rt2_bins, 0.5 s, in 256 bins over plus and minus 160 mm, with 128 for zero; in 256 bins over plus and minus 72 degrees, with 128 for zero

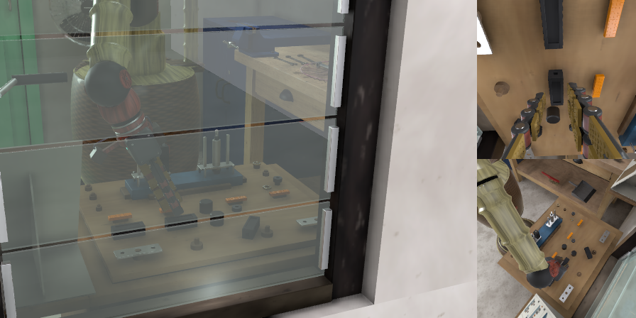R 670 -145 74, 3 42 -91, -100 7 0, 31. Base. Camera 1772 -566 596, -84 43 -34, 45 89 2

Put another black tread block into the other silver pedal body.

0 128 130 125 128 128 128 194 128 128 128
